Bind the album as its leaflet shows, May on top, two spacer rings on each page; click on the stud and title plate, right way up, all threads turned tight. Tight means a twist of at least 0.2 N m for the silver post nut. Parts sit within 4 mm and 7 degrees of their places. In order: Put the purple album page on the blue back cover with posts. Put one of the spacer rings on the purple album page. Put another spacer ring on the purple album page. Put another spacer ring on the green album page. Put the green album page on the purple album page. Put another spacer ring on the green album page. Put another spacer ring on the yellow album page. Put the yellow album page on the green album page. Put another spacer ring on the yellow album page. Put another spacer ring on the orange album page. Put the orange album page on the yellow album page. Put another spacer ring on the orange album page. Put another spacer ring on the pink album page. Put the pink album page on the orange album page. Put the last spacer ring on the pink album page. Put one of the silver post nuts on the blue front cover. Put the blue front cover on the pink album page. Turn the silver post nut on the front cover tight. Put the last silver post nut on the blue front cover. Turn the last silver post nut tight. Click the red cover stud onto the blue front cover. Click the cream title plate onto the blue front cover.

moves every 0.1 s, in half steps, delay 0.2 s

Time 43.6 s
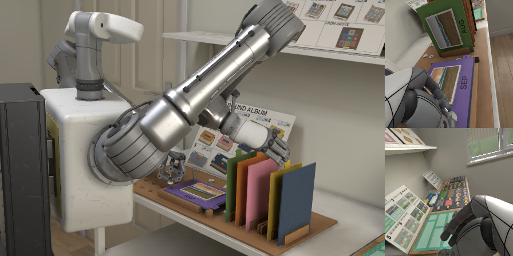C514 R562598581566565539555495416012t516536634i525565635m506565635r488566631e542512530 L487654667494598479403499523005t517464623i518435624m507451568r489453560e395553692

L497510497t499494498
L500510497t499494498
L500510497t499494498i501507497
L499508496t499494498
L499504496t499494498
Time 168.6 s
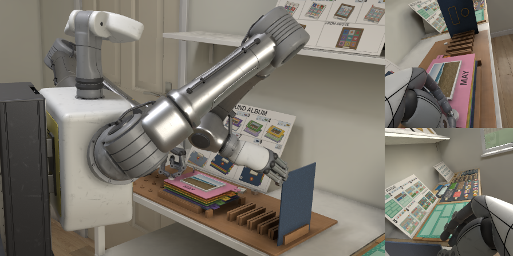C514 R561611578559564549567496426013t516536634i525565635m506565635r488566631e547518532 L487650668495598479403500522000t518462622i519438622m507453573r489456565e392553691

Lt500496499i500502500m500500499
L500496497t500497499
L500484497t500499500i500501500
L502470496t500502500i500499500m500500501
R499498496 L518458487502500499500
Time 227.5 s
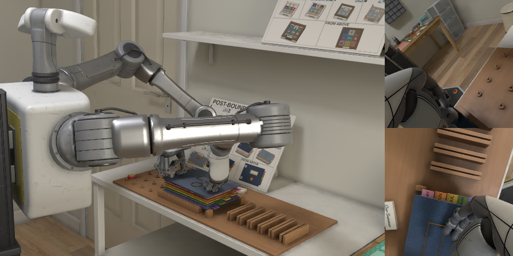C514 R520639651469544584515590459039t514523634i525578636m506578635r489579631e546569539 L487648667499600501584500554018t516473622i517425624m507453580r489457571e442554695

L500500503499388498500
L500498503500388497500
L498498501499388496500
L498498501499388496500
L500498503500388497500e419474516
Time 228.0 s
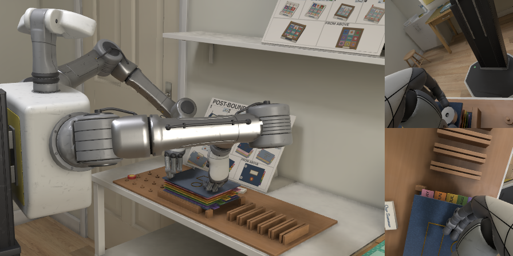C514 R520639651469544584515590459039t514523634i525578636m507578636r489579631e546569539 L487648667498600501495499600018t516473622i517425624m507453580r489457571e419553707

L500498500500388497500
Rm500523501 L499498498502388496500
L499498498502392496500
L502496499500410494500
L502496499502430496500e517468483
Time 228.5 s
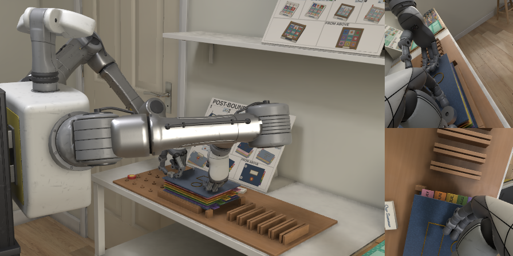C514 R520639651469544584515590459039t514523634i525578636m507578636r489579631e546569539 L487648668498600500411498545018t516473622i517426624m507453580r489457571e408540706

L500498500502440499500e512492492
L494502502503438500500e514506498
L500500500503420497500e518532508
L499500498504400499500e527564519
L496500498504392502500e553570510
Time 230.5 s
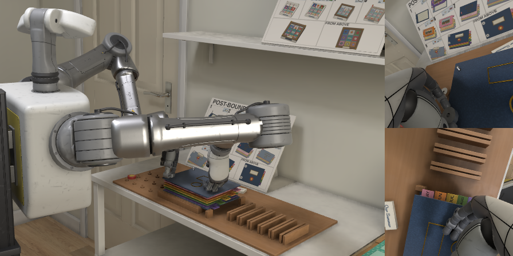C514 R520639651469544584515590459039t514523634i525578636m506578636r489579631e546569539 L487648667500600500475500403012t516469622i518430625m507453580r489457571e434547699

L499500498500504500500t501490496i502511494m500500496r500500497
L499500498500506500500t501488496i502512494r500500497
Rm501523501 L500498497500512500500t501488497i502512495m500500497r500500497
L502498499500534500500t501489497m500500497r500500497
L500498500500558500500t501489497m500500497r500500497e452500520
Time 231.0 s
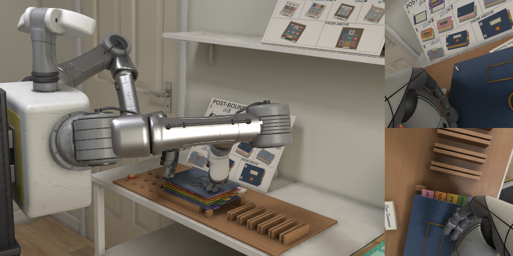C514 R520639651469544584515590459039t514523634i525578636m506578636r489579631e546569539 L487648667500600500470500405009t517467622i518431623m507453576r489457568e433548699

L500498500500582500500t501489497m500500497r500499497
L500498500500598500500t500489497m500500497r500499497e402502536
L498500501499606498500t500489497m500500497r500499497
L500500500497608500500t500489497m500500497r500499497e396512529
L500500500497610500500t500489497m500500497
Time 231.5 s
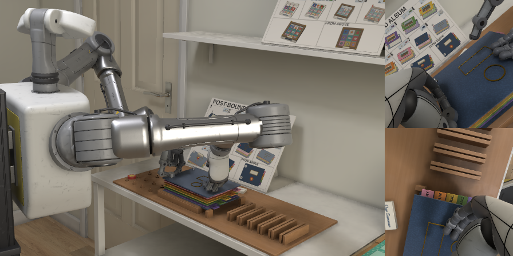C514 R520639651469544584515590459039t514523634i525578636m507578636r489579631e546569539 L487648667499600501411500454009t517467622i518431624m507453571r489455563e412548707

Rm500523501 L500500500497610500500t500489497m500499498r500499499
L502498499497608500500t500489497m500499498r500499499
L503498500496606498500t500490497
L503498500497608500500t500490497e572458470
L503498497498608501500t500490497e577494479
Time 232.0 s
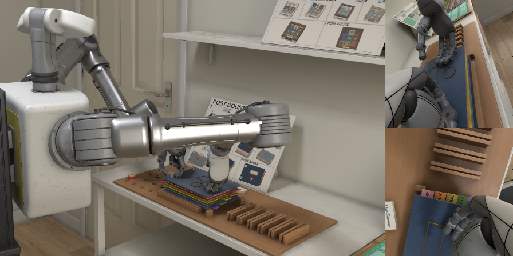C514 R520639651469544584515590459039t514523634i525578636m507578635r489579631e546569539 L487648667500600501415500553010t517467622i518431624m507452568r489454560e406540706

L502498499500608503500t501489496e569530491
L500498497498608504500t500489497e562556499
Rm500524502 L500500497501608504500t500489497e564572501
L500500500501608504500t500489497
L502500499501606504500t500489497
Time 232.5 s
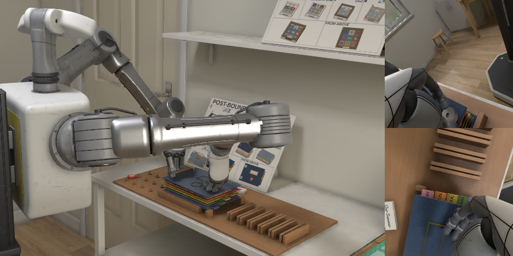C514 R520639651469544584515590458039t514523634i525578636m506578635r489579631e546569539 L487648667502600500502500600010t517467622i518432624m507452567r489454560e423548704

L502500496500600503500t500490497
L500500497500562503500t500490497i502513495
L502500499503522503500t500490497
Lt500490497
Lt500490497
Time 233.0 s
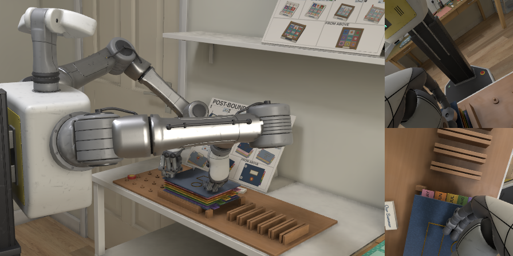C514 R520639651469544584515590459039t514523634i525578636m506578636r489579631e546569539 L487648667500600500565500576009t517467622i518431624m507452567r489454560e438551698

Lt500490497
Lt500490497
L500500497t500490497
Lt500490497
Lt500490497
Lt500489497i502512495
Lt500489497
Lt500489497
Lt501482494i504519491m500500501r500500501
L500500497500502500500t502474489i505527485
Lt502473488i505527484
L502500499500502500500t502472488i504527484
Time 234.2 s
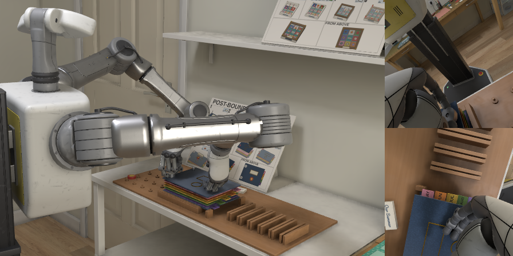C514 R520639651469544584515590459039t514523634i525578636m506578636r489579631e546569539 L487648667500600500565500576009t517467622i519432624m507452568r489454561e438551697

Lt503472488r500500499
Rm501524501 L500498497500502500500t502472488m500500499
L500498497500508500500t503472488
L502498499500518500500t503472488
L502498499500534500500t502472488
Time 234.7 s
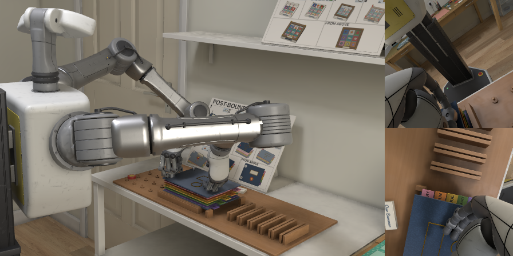C514 R520639651469544584515590459039t514523634i525578636m507578636r489579631e546569539 L487648667500600500566500575009t517467622i519433623m507452568r489454560e439551697

L500498497502550499500t502472488
L500498497502560499500t502472488
Rm500524502 L500498497501564502500t503472488
L500498497501564502500t503472488
L500498497501564502500t503472488
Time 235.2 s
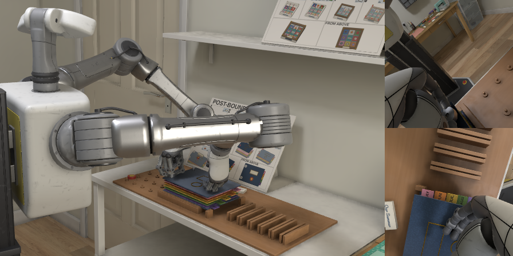C514 R520639651469544584515590459039t514523634i525578636m507578635r489579631e546569539 L487648667500600500591500542009t517467621i518432623m507452567r489454560e446551692

L500498497501566502500t503472488
L500498497502566499500t503472488
L500498497502564499500t503472489e521476472
L500498497501564502500t503473489
Rm500523501 L500498497501564502500t503473489
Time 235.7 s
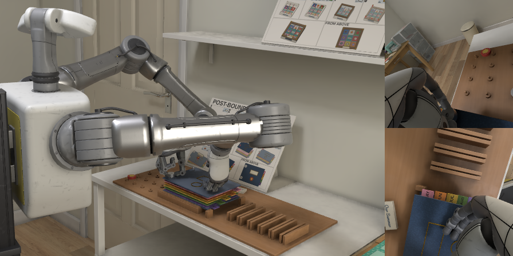C514 R520639651469544584515590459039t514523634i525578636m507578636r489579631e546569539 L487648667500600500599500484008t517466621i518432623m507452567r489454560e452546685

L499498498500566500500t503472488
L499498498500566500500t503473488
L499498498502564499500t503472488
L499498498502564499500t503472488
L499498498500566500500t503473488e498476488
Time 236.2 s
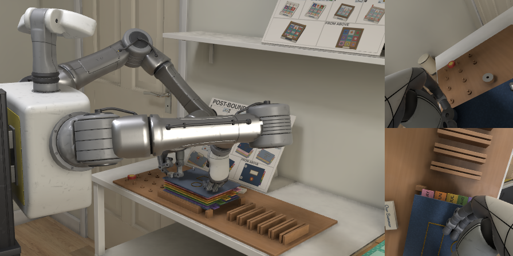C514 R520639651469544584515590459039t514523634i525578636m506578636r489579631e546569539 L487648667500600500572500431008t517466621i518432623m507452567r489454560e454540681

L499496498500566500500t503473489
L499496498500564500500t503473489
L499498498500564500500t503473488
L499498498500566500500t503472488
L499498498500566500500t503472488e481476503
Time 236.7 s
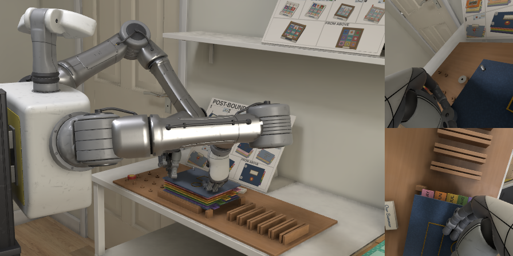C514 R520639651469544584515590459039t514523634i525578636m506578636r489579631e546569539 L487648667500600500521500402008t517466622i518432623m507452567r489454560e451534680

L500496500502564499500t503473488
L500496500502564499500t503473488
L499498498500566500500t503472488
L499498498500552500500t503472488e464496528
L499496498500524500500t502473488
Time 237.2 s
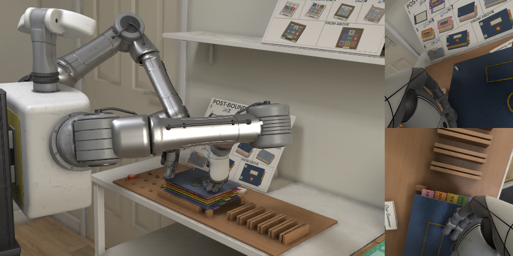C514 R520639651469544584515590459039t514523634i525578636m507578636r489579631e546569539 L487648667500600501462500408009t517466621i518432624m507452567r489454560e444528682

Lt502473488
Lt502473489
Lt502473489
Lt502473489
Lt502473488
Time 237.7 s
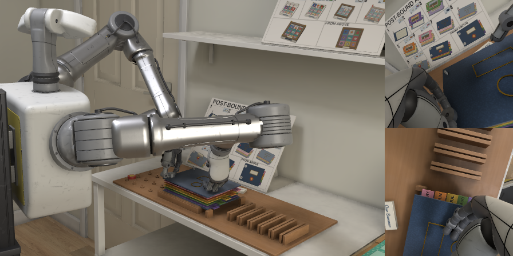C514 R520639651469544584515590459039t514523634i525578636m506578636r489579631e546569539 L487648667500600501448500415009t517466622i518432624m507452567r489454560e442529684

L497496500t502473488
Lt502473488
Lt502473488
Lt502472488
Lt502472488
L499496498t501479492i504522489
Lt500493498i501508497
Lt500501500i499500500
hold
Lt500501499i499499499
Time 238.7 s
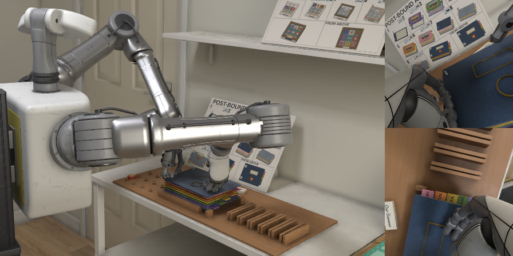C514 R520639651469544584515590459039t514523634i525578636m506578635r489579631e546569539 L487648667500600501447501415010t517468622i520431624m507452567r489454560e442528684

L496498501500498500500i499500499
L498498501500492500500t500502500i499498499
L500494500500474500500t499507500i498494499m500501504r500501503
L500490497500454500500t498509500i498493499m500501506r500502506
L500484497500428500500t499505500i499496500m500500507r500503507
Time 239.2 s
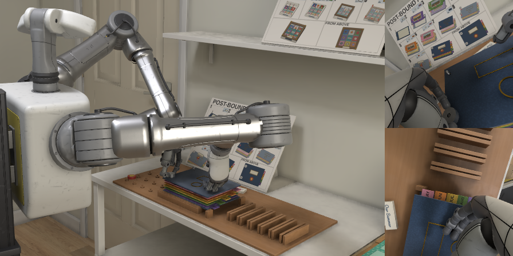C514 R520639651469544584515590459039t514523634i525578636m507578635r489579631e546569539 L487647667500600501455500411016t516471622i518427624m507452568r489454561e442528684

L502480499500408500500t500501500m499500507r500502507e533514483
L500478497500398500500m499500506r500500505e531518484
L500478497498396501500m500501505e523524493
L500480497498398501500r500500502e517526501
L501482504500398500500m500500501e511528507
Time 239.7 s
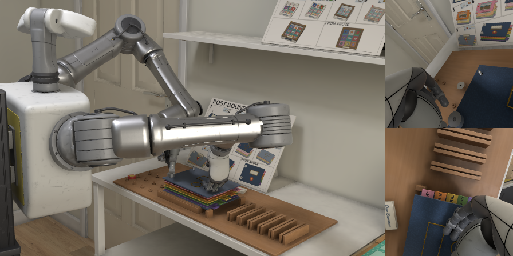C514 R520639651469544584515590459039t514523634i525578636m507578635r489579631e546569539 L487642667500600500537500407022t515476622i517423624m506453579r489456570e449532680

L501498523500398500500
Rm499524501 L502514543498402501500
L503522553498402501500
L503522553499402498500
L501520547500402497500e471548540
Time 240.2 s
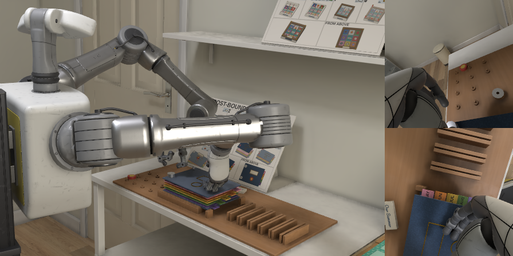C514 R520639651469544584515590459039t514523634i525578636m506578635r489579631e546569539 L487642674499600500597501477022t515476622i517423624m507453580r489457571e449543687

L499516543500402500500e469544537
Rm500524502 L500514537500402500500e457552545
L500514531500402497500e442550549
L501512528500402497500
Rm501524501 L500510524500402497500
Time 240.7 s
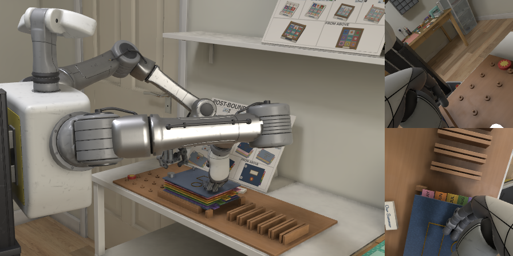C514 R520639651469544584515590459039t514523634i525578636m506578636r489579631e546569539 L488647685499600500576500565022t515476622i517423624m507453580r489457571e437556699

L500508521500400497500
L500506518500402497500
L500506516500402497500
L500506516500402497500e419490522
L500506516500402497500
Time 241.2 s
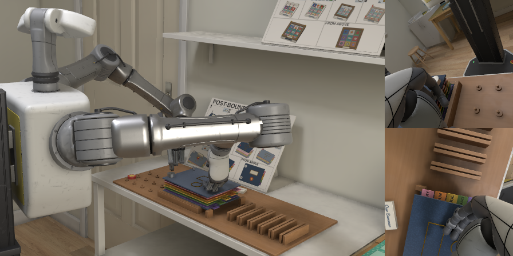C514 R520639651469544584515590459039t514523634i525578636m507578635r489579631e546569539 L489649691499600501493499600022t515476622i517423624m507453580r489457571e417558709

L502504514500400497500
L500504513500400497500
Rm500524502 L500504513502404496500
L501504510502410496500
L501502507502418496500
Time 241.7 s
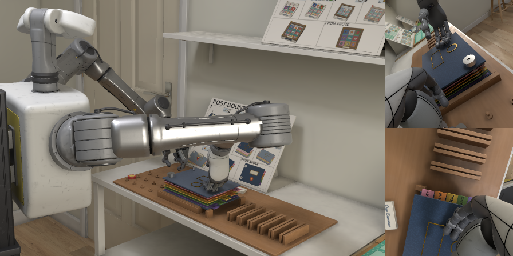C514 R520639651469544584515590459039t514523634i525578636m507578635r489579631e546569539 L489651696498600500415499553022t515476622i517423624m507453580r489457571e399552711

Rm499524501 L501500504503436497500
L500500503502456499500
L500500500502478499500
hold
L500498497
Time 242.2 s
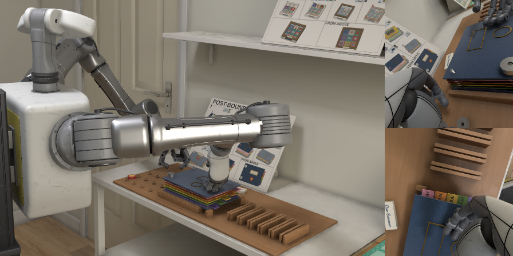C514 R520639651469544584515590459039t514523634i525578636m506578636r489579631e546569539 L489652698500600499400500503022t515476622i517423624m507453580r489457571e400543708

hold
Rm500524501
hold
L500500497
L502500496
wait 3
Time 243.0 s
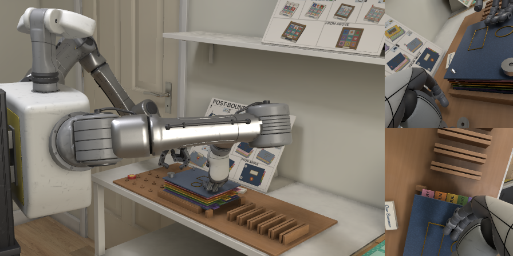C514 R520639651469544584515590459039t514523634i525578636m506578635r489579631e546569539 L489652698500600500400500503022t515476622i517423624m507453580r489457571e401543708

L499518498500498500500
L499536498
L499546498
L500544500
L500536500
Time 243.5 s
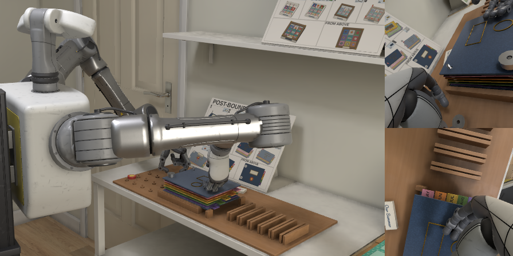C514 R520639651469544584515590459039t514523634i525578636m506578635r489579631e546569539 L489659698500600500400500502022t515476622i517423624m507453580r489457571e402549710

L500528497
L500514497
hold
hold
hold
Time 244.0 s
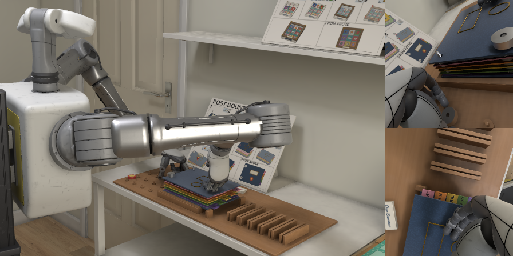C514 R520639651469544584515590459039t514523634i525578636m506578635r489579631e546569539 L489665698500600500400500502022t515476622i517423624m507453580r489457571e402555711

hold
Rm500524502 L500500500
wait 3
Lt500497500i500504500
Lt501496500i501505500
Lt501496500i501505500
Lt501496500i501505500
Lt500496500i500505500
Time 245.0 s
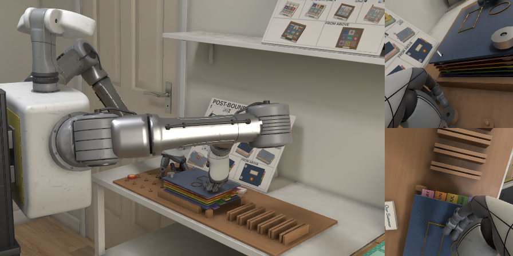C514 R520639651469544584515590459039t514523634i525578636m506578636r489579631e546569539 L489665698500600500400500502017t516473622i518427624m507453580r489457571e402555711

Lt500496500i500505500
Lt500501501i500501500
Rm501523501 Lt500498499i501503498r500500499
Lt500495498i501506497m500500497r500500497
hold
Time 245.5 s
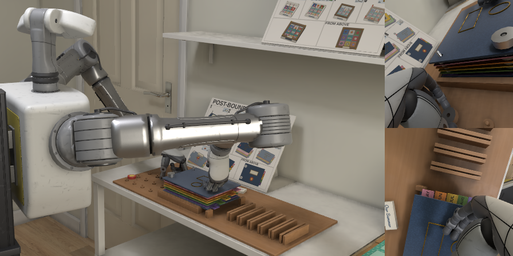C514 R520639651469544584515590459039t514523634i525578636m506578636r489579631e546569539 L489665698500600500400500502013t516470622i518430624m507453580r489457571e402555711

L500498500t500494499m500500496r500500497
Rm500523501 Lt500495499m500500497r500500497
Lt500495499m500500497r500500497
Lt500495499m500500497r500500497
hold
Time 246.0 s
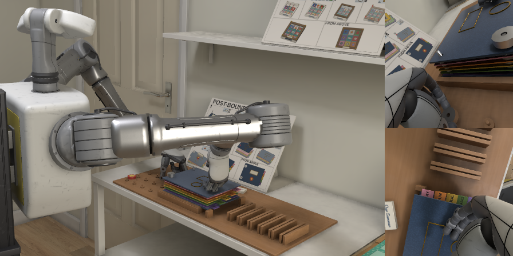C514 R520639651469544584515590459039t514523634i525578636m507578635r489579631e546569539 L489665698500600500400500502011t516469622i518432623m507453575r489457567e402555711

L500494497t500495499m500500497r500499497
L499486498
L500472500t500495499m500500497r500499497
L502452499
L505440493501486502500t500495499m500499498r500499498
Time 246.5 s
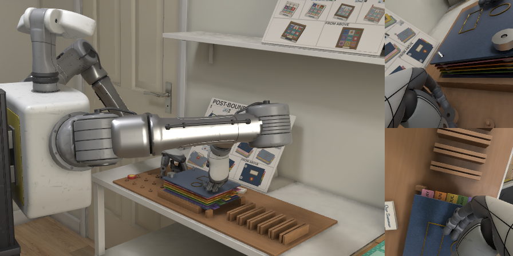C514 R520639651469544584515590459039t514523634i525578636m507578635r489579631e546569539 L488663698500600500400500502011t516469622i518432623m507453571r489456563e401552711

L514436485500460500500e528426474
L520450483500440500500e529450478
L517472483501430502500t500495499m500499499r500498500e532484488
L516486479503426503500e536512499
Rm500524502 L517490477504424502500e545534504
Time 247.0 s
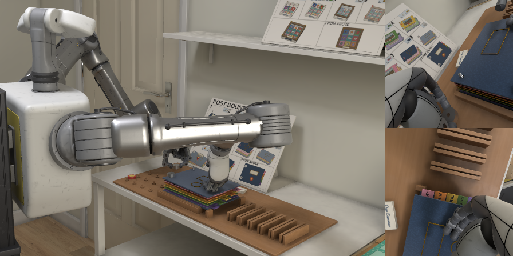C514 R520639651469544584515590459039t514523634i525578636m507578635r489579631e546569539 L492649696501600499405501470011t516469622i518432623m507452568r489455560e405539706

L517490477503422500500e549548505
L519488479501424502500e560546499
L517490477501424502500
L520490477501424502500
L520488477503428503500
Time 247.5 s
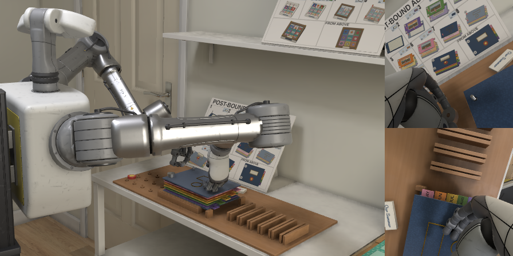C514 R520639651469544584515590459039t514523634i525578636m506578636r489579631e546569539 L496646691500600499448499414012t516469622i518432623m507451568r489453560e419548706

L519488479503432503500e586496459
L516490481501442502500e573498462
L511492485501456502500e550502473
L508494491501474502500e533504483
L502498496501488502500
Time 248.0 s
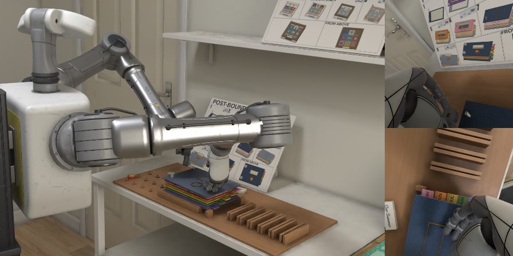C514 R520639651469544584515590459039t514523634i525578636m506578636r489579631e546569539 L501643686500600500507500400012t516469622i518432623m507451568r489453560e436547697

hold
Rm500523501
Lt500494498i501504499
L503500500
L508500501t500495498
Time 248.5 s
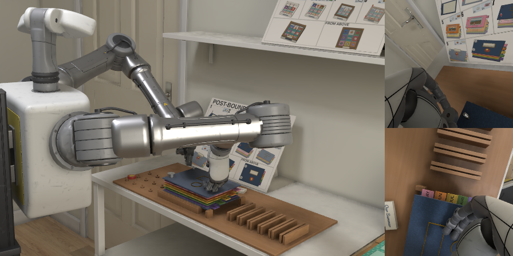C514 R520639651469544584515590459039t514523634i525578636m506578636r489579631e546569539 L501643685500600500516500401012t516469622i518432623m507451568r489453560e438547696

L511500501t500495499
L510500499500502500500
L510500499
L511502501
L511502501
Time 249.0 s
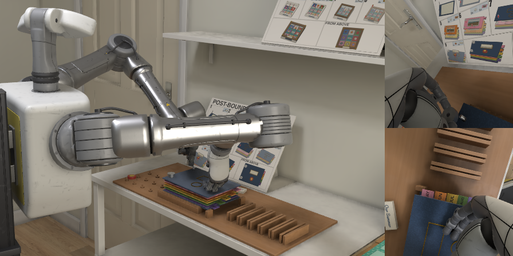C514 R520639651469544584515590459039t514523634i525578636m506578635r489579631e546569539 L503643686499600500515500401011t517469621i519431623m507451568r489453560e440548696

L510500499
L508502501
L503504500
L500506500
L499506498
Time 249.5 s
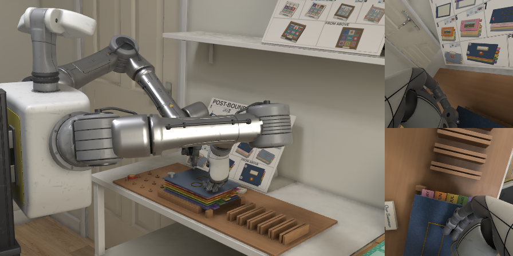C514 R520639651469544584515590459039t514523634i525578636m506578635r489579631e546569539 L506644686499600500515500401011t517469622i519431623m507451568r489453560e441549695

L499506498
L499506498
Rm501524501 L500506500
L500508500
L500508500
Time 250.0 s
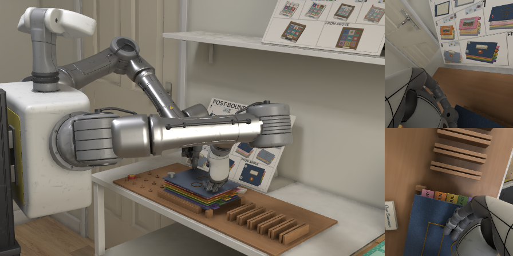C514 R520639651469544584515590459039t514523634i525578636m506578635r489579631e546569539 L506646686500600500515500401011t517469622i519431623m507451568r489453560e442550695

L500506500
L502504499
hold
Rm500524502
hold
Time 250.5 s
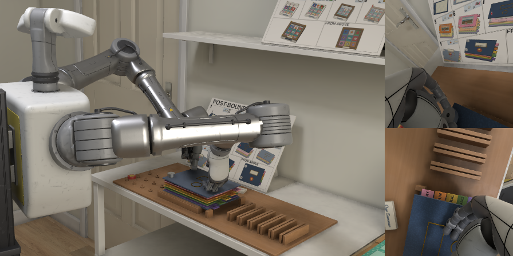C514 R520639651469544584515590459039t514523634i525578636m507578636r489579631e546569539 L506647686500600500515500401012t517469622i519432623m507451568r489453560e442552695

hold
L500500500500504500500
L500500500500528500500t500493498i501507498
L500502500499556498500t500492498e466492519
L501502502499582498500t500491498i501508498
L501500502500600500500t500491498
Rm500523501 L500502500500608500500t500491498e412502541
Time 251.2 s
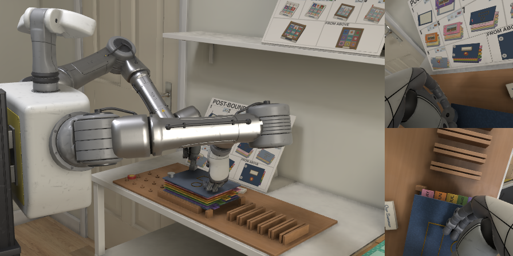C514 R520639651469544584515590459039t514523634i525578636m507578636r489579631e546569539 L506647686500600500476500403011t517469621i518432623m507451568r489453560e434550699

L500502500499612498500t500491498i501507497
L502502499499612498500t500491498e417498529
L499502498497612500500t500491498
L500502497497610500500t500492498
L500502497497610500500t500492498
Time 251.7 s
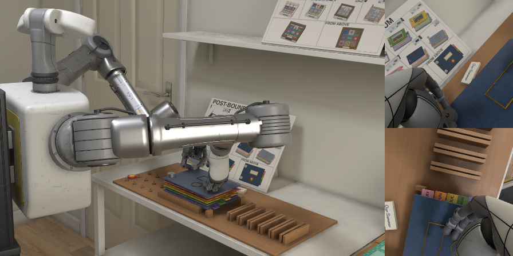C514 R520639651469544584515590459039t514523634i525578636m507578636r489579631e546569539 L506647686499600501404500472011t517468622i518432623m507451568r489453560e413548707

L500502497497612500500t500492498e564442461
L503500497499610498500t500493498
L502498496498610501500t500492498e579508472
L502500496498612501500t500492498e560556493
L497502497500610503500t500491497e552588506
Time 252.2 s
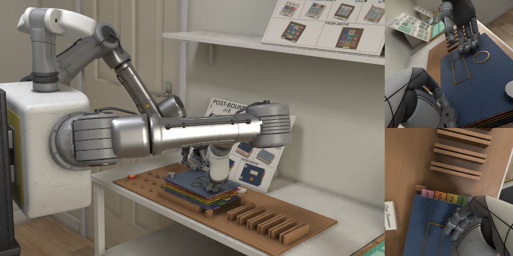C514 R520639651469544584515590459039t514523634i525578636m506578635r489579631e546569539 L507647686502600501429501570011t516469622i518433623m507451568r489453560e425540700

L497502497501610504500t500491497e554600501
L497502500501610504500t500491498e569594486
L499502498501608504500t500491498e581578468
L499502498501610504500t500492498
L499502498501610504500t500492498
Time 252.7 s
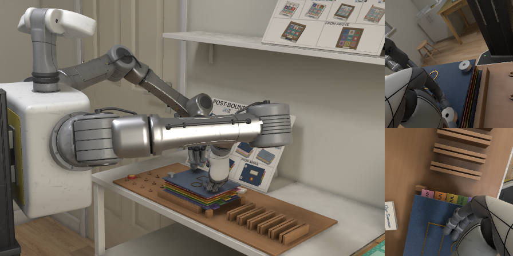C514 R520639651469544584515590459039t514523634i525578636m506578635r489579631e546569539 L507648686502600500526499597011t517468622i518432623m507451568r489453560e440561698

L499502498503610503500t500492498
L499502498503610503500t500492498
L499502498503610503500t500492498
L497500500501610502500t500492498e536462456
L498500501503610500500t500491498
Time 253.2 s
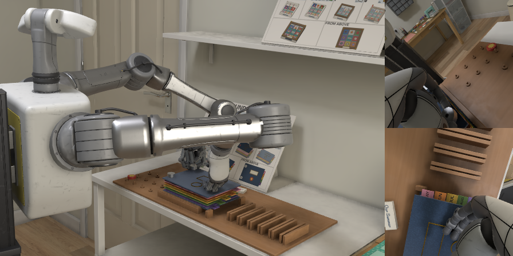C514 R520639651469544584515590459039t514523634i525578636m506578635r489579631e546569539 L506648686501600500597499525011t517469622i518432623m507451568r489453560e457561685

L500502500503610500500t500491497
L498500501501610502500t500491497e493464495
L498500501501610502500t500491497
L500500503502610499500t500491498
L500500500502608499500t500491498
